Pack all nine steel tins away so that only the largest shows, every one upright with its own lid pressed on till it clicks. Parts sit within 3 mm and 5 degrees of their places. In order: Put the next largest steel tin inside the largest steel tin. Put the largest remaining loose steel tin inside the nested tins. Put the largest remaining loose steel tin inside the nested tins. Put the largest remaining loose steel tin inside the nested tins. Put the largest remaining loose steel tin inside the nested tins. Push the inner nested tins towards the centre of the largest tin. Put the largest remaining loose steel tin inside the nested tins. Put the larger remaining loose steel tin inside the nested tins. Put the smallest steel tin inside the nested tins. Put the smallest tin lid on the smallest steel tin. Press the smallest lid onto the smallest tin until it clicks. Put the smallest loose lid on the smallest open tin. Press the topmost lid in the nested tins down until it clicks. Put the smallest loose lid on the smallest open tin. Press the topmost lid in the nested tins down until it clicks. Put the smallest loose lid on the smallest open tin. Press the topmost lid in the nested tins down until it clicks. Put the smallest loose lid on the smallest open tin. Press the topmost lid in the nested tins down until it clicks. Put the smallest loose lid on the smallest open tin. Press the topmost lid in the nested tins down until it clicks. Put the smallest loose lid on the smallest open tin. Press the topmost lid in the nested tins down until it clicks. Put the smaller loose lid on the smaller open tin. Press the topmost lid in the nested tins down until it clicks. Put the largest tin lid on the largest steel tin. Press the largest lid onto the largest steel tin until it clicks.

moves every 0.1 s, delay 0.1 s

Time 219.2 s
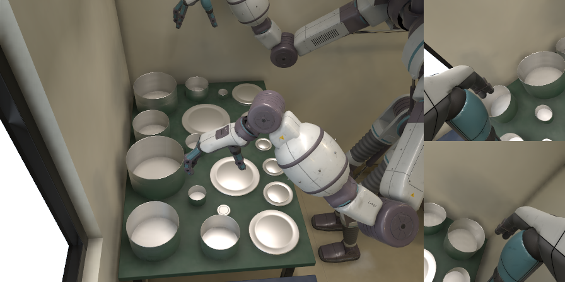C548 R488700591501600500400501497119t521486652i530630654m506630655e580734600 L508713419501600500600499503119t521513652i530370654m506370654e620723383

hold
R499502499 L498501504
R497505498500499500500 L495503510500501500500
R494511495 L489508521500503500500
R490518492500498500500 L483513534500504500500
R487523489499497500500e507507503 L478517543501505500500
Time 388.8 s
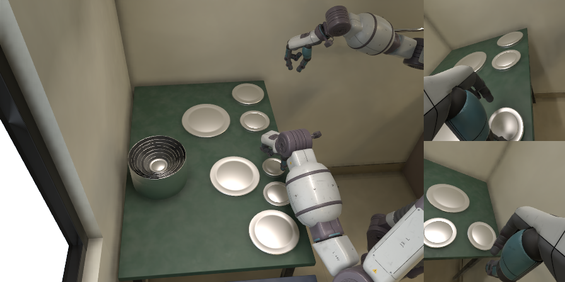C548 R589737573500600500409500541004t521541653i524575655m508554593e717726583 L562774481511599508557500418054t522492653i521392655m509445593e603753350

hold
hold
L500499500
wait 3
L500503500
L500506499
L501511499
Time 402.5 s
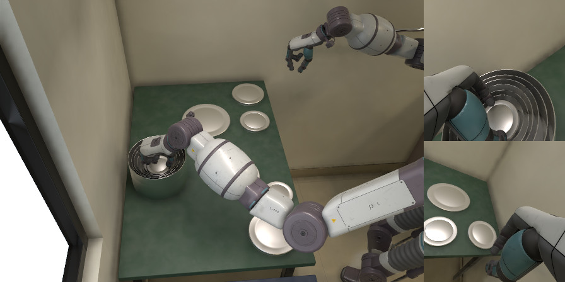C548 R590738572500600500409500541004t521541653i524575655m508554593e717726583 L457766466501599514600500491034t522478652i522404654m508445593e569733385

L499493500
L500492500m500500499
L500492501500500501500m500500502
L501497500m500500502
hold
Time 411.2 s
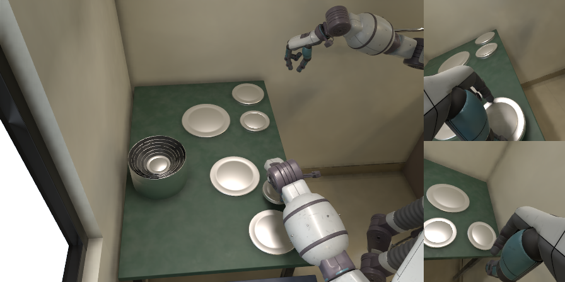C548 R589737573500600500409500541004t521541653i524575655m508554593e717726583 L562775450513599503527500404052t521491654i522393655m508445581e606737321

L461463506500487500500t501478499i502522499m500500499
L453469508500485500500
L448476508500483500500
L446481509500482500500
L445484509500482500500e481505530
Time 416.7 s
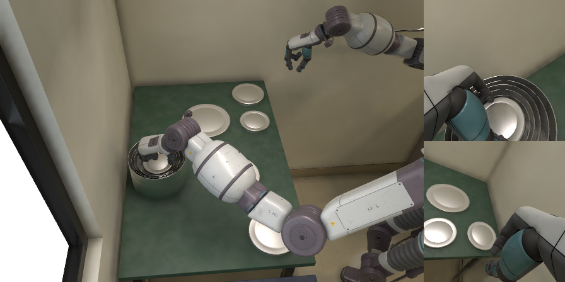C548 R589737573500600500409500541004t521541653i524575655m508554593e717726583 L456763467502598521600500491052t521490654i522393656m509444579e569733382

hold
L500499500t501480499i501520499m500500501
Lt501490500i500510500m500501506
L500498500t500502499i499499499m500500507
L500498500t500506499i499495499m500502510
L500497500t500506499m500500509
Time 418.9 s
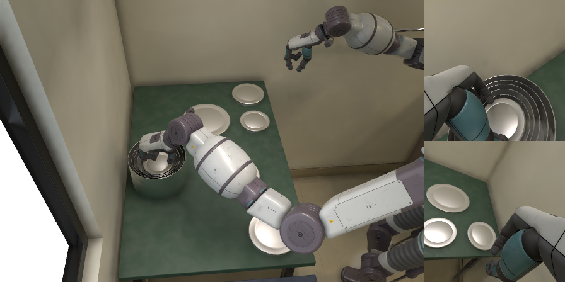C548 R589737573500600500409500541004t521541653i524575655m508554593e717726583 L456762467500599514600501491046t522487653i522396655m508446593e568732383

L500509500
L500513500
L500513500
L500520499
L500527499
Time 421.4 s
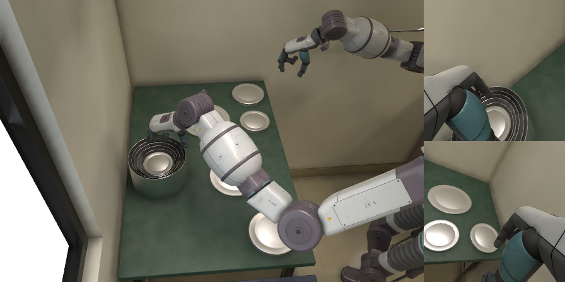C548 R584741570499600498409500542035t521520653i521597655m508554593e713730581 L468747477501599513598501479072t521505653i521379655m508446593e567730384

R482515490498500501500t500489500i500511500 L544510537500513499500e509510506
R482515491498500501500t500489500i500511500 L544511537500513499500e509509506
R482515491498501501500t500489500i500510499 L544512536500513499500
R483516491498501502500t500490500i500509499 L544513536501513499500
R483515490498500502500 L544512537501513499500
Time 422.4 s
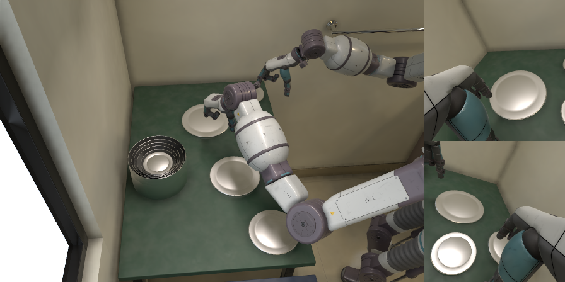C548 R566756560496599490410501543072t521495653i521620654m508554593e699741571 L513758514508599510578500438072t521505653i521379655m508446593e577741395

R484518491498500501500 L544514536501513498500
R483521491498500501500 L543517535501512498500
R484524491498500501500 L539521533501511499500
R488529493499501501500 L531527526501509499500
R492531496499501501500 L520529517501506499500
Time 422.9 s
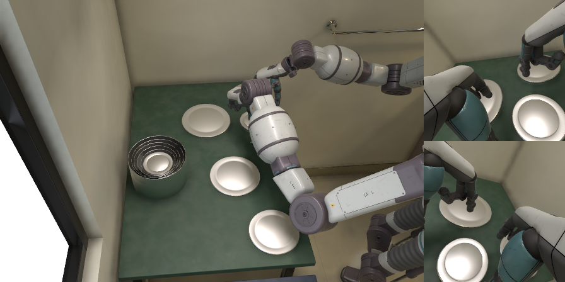C548 R557766555495599487410501544072t521495653i521620654m508554593e693746565 L535766533512599509563499422072t521505653i521379655m508446593e581745404

R496528497 L510527508501503500500
R499521499 L503521502
R500511501 L500511500
hold
L500501500
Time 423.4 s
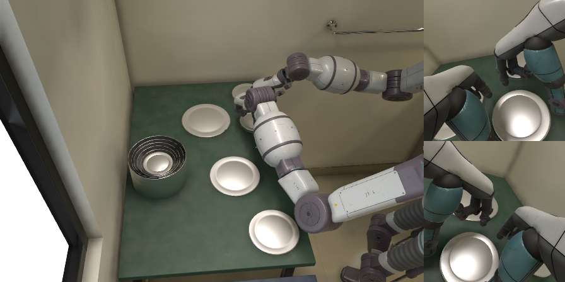C548 R555778554494599486410501545072t521495653i521620654m508554593e693750560 L540778537512599509558500419072t521505653i521379655m508446593e586748405

hold
hold
hold
R501502500 L500502500
R502505500 L500505501
R502511501 L500511502
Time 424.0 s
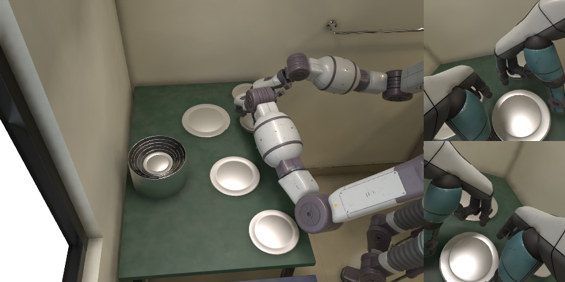C548 R555778554493599486410500545072t521495653i521620654m508554593e694750560 L540778537512599509559500419072t521505653i521379655m508446593e586748405

R502515501 L500515502
R501517501 L500518501
R500517501 L500517501
R500513500 L500513500
R500509499 L500509500
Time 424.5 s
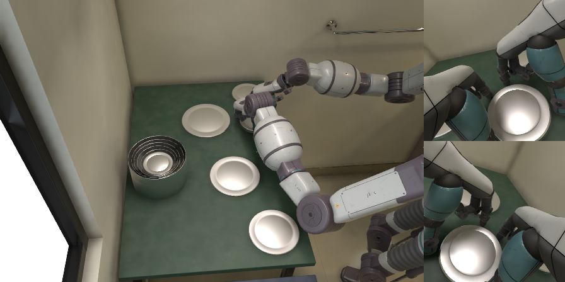C548 R555785555494599486410501545072t521495653i521620654m508554593e696751559 L540785538512599509559500419072t521505653i521379655m508446593e588750406

Rt501500500
R501506500
Rt501500500
Rt501500500
Rt501501500i500497501 L500504500501500500500t500498500i500501500
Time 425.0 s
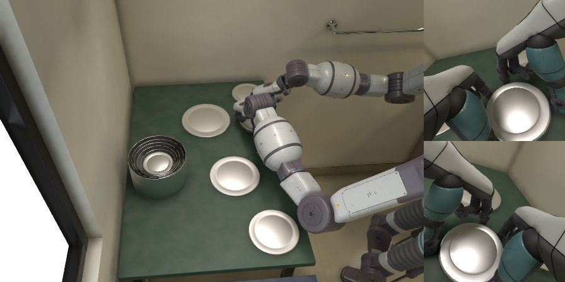C548 R555786555494599486410501544072t521495653i521621654m508554593e695751559 L540787538513599508558499419073t521505653i521379655m508446593e588750406

Rt500504500i500493500 Lt500495500i500504500
Rt500508500i500490500 Lt500491500i500508500
R500505499500500501500t500511500i500487500 Lt500488500i500511500
Rt500514501i500486501 Lt500485501i500512500
R499506500t500515501i500498501 Lt500498501i500512500
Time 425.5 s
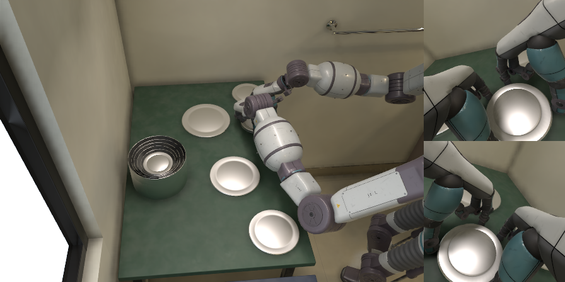C548 R556786554494599486410501544066t521498653i521614654m508554593e696751559 L540786538513599509558499419065t521501652i521387655m508446593e588750406

Rt501505501i501495501 Lt501494501i501502501m500500499
Rt501508501i501492501m500500498 Lt501490501i501504501m500500496
Rt501512501i501488500m500499496 L499505500t501485501i501505501
Lt501486501i501507501m500500496
Rm501500496 Lt500487501m500500496
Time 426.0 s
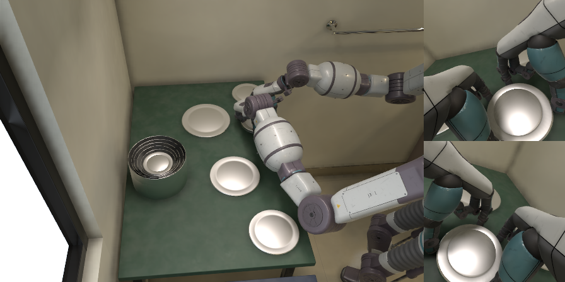C548 R556786554494599486410500544064t521498653i520611654m508554590e696751559 L540786538513599509558500419064t521500653i521388655m509446589e588750406

Rt501514501m501500496 Lm500500496
Rm500500496
Ri502489501m500500496 Lm500500496
hold
R499505500m500500496 L499504501m500500496
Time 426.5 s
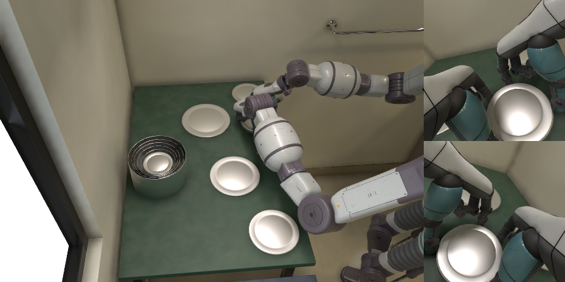C548 R556786554494599486410501544063t521499653i521611654m509554584e696751559 L540786538513599509559500419063t521500653i521389655m509445583e588750406

R499501500 L499500501
R498494499 L498493500t501487501m500499497
R491482497500498501500m500501498 L492481498500499500500
R482470495500497501500 L485469496500498500500
R470465490500496500500t504510501m500502498 L475465491501496500500
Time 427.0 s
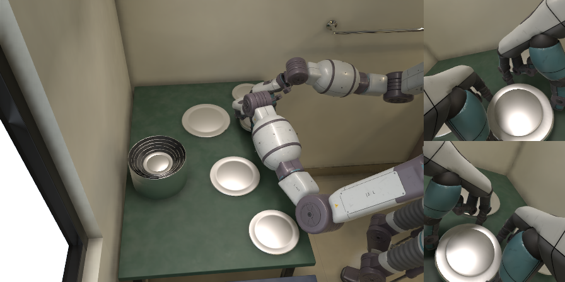C548 R554781555493599486410500543058t519503653i521608655m509554580e695751559 L538782537513599509559500419060t518497653i521390655m509444579e587749406

R460467486500494500500 L466467487501494500500t506490501i501506500
R452468485500493500500i501492500 L459469485500493500500i500506500
R450470485499493500500 L456471485500493499500e479481498
R449472485499493500500t505509501 L456472485500493499500
R449473483500493500500 L456473485500493500500
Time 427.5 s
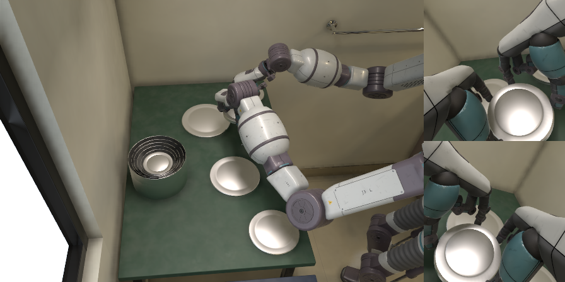C548 R533765549495599485406501534058t519504653i521607655m509556578e672746560 L519766530512599510567500426059t518496653i521391655m509444579e578742405

R449473483500493500500 L456473485500493500500t506491501
R450474483500493501500 L457474485500492500500
R455477485500494501500 L461476487500493500500
R462480487500495501500 L467481489500494501500
R472485490500496501500 L477486493501496501500
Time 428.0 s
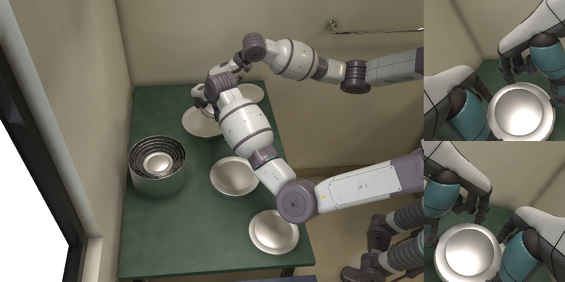C548 R509753542497599485403501523058t519504653i520607654m509556578e646736555 L497753521511599511575499434058t519496653i520391655m509444579e569732405

R482490492e483489497 L486491496501497500500
L495495500
R497498497499499501500 L499497502
Rt506509501
R499500497
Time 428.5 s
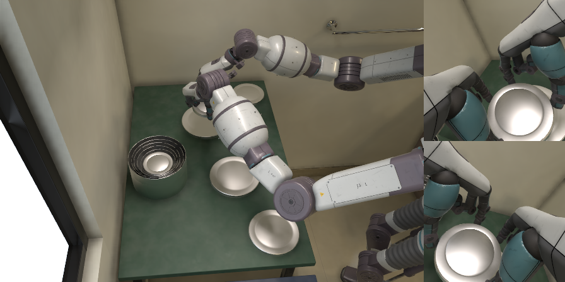C548 R503750541497599485402500519058t519504653i520607654m509556578e638731554 L492750519510599512577500436058t519496653i520392655m509444579e567729405

R499499496500500500500 Lt507491500 B501500501
B505499510
Lt507491501 B513498525
B522497544
B529497558
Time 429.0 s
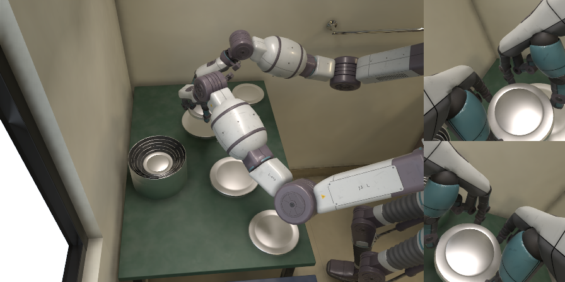C548 R496749534498599485401500515058t519504653i520607654m509556578e633730553 L486749512509599512580500440058t519496653i520392655m509444579e566729402

B534497567
B535496569
B533496566
B528497556
B521498542
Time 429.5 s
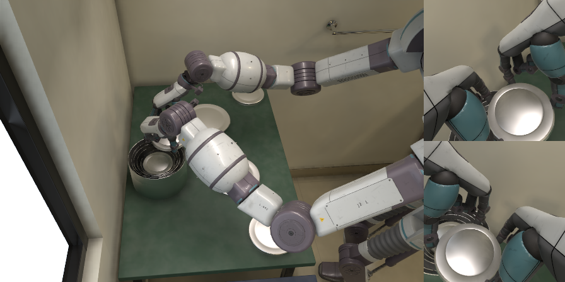C548 R463750494502599485400501492058t520504653i520607654m509556578e593730545 L458750471507599515591500460058t519496653i520392655m509444579e562729383

L503498503 B512498524
hold
hold
Lt507491501
hold
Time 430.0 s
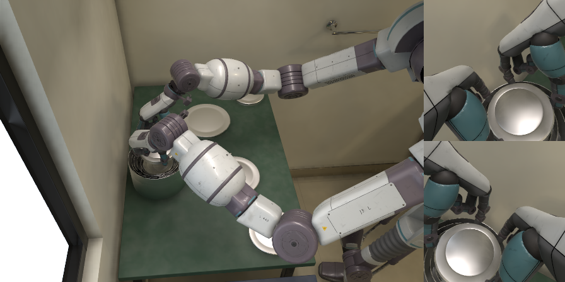C548 R456749483503599485401501486058t519504653i520607654m509556578e580730540 L453750459506599515594500465058t519496653i520392655m509444579e561729375

hold
R499502496
hold
hold
Li500504500
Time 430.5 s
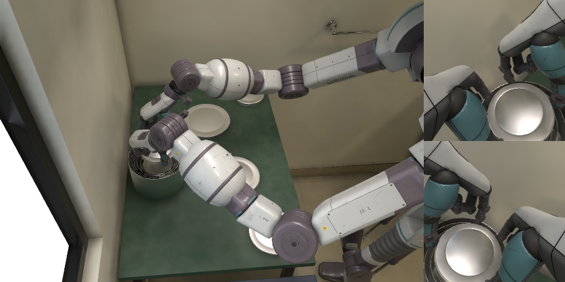C548 R456750483503599485401501486058t519504653i520607654m509556578e580731540 L453750459506599515594500465058t519496653i520392655m509444579e561729375

hold
L500501502500499500500
R499502493t507509501i501493501 L499502502t508491501
R499504490 L499505501
R498510488 L498511499
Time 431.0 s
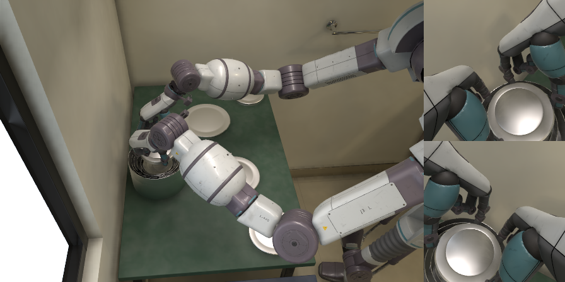C548 R456750482503599485401501486058t519504653i520608655m509556578e580731540 L453750459506599514594500465057t519496653i520392655m509444579e561729376

R497516488 L498516498
R498517490 L498516500
R499512493 L499511503
R500505495499501501500
hold
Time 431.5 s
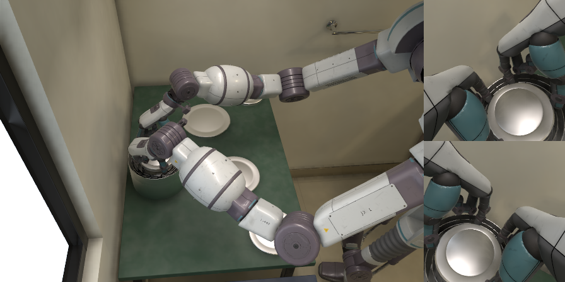C548 R455757480503599485401501486058t519503653i520608655m509556578e580732537 L451757457506599514594499465058t519496653i520392655m509444579e563731375

L502499505
hold
hold
R500501495 L500501505
R500502496 L500502505
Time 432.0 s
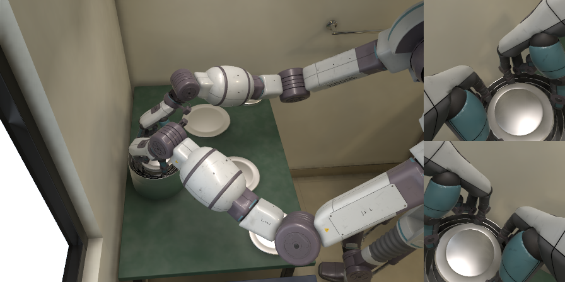C548 R455757480502599485401500486058t519503653i520608655m509556578e581733537 L452757457506599514594500465058t519496653i520392655m509444579e563731375

R500503496 L501503505
R500503496 L501503505
hold
hold
hold
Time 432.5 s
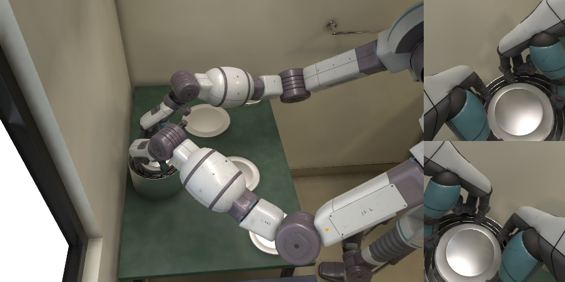C548 R455759481502599485401500486058t519503653i520607655m509556578e581733537 L451759457506599514594499465058t519496653i520392655m509444579e563732375

R500498498t507507501i501495500 L500498502t506493500i501503500
R500497501t502502500i500498500 L499497499t502498500i500501500
R500494501t500499500i500501500 L499495499t500501500i500499500
R500493500t499499500 L499493499
R500495500t499499500i500501500 Lt500502500i500498500
Rt500499500i500501500 Li500498500
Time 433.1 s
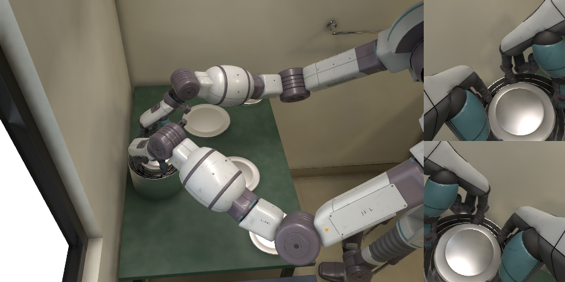C548 R455757481502599484401500486060t519502653i520609655m509556578e581733538 L451757457506599515594500466059t519497653i520392655m509444579e563731375

Rt501498500i501505500m500499505 Lt501502500i501495500m500501506
Ri501505500m500498509 Lt502502500i501495500m500500507
R500499500t502501500i501500500m500499513 L500499500t502499500i501501500m500501513
R501499497498501500500t502505500i501494500m500500510 L502499502502499500500t502495500i501506500
R502499495496502499500t501509500i501491500 L504499504503498499500t501491500i501510500
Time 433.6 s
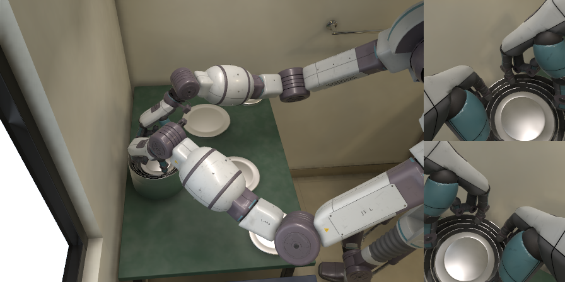C548 R455756481502599484401500487061t520502653i521612655m509554590e581733538 L451757457506599515594500466061t521498653i521389655m509446590e563731375

R503499493495502499500t501510500i501490500 L505499505504497498500t500489500i500510500
R502499493495502499500t500511500i500497500 L504499505504497499500t500490500i500504500
R502503496t500504500i500496500 L503503503503499499500t500496500i500504500
R501506499t500503500 L501506502t500497500
R500507500 L499506500t500494500i501508500m500500499
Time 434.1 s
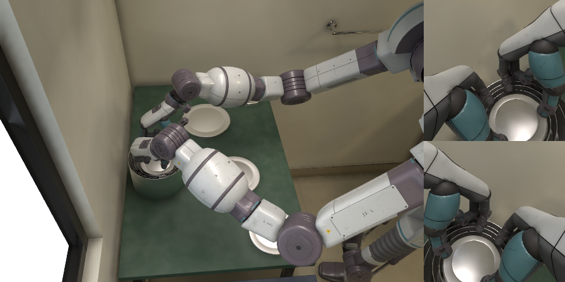C548 R456757478503597477401500490044t521514653i521601655m509555593e582735536 L453757459507598521595500469043t521486653i521399655m509446593e565733376

R499507500t500514499i501487499m500500497 L500507501t500501500i500501500
R500508500t500502500i500499500m499500500 L500508500t500497500i500502500
R500506500m500500501 L500507500t500501500i500497500
R500503499 Li500498500m500500501
hold
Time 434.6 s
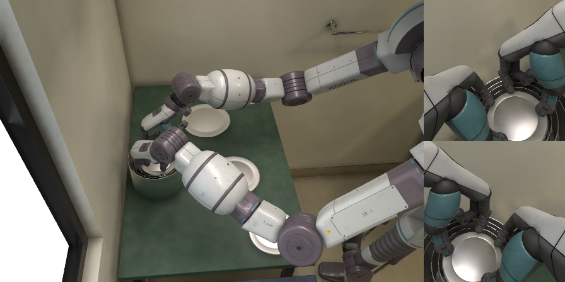C548 R456760478503597477401500490038t521518653i522598655m508554593e583736536 L453760459507598521595500469039t521483653i522402655m509446592e566734376

hold
hold
R500503501 L500504500
R500506501 L500506500
R500508500 L500508500
R500508499 L500507500
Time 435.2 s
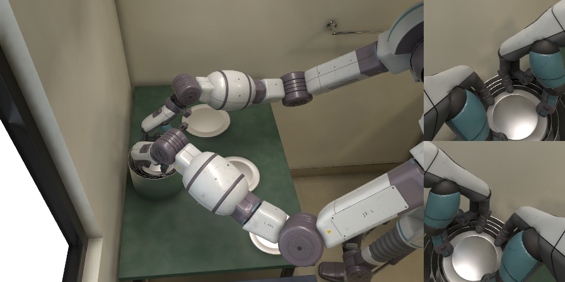C548 R456761478503597477401500490040t521517653i522599655m509555593e583736536 L453762459507598521595500469040t521483653i522401655m509446593e566735376

R500510500 L500510500
R500513500 L500512500
R499515500 L499514501
R499516500500500500500 L499516501
hold
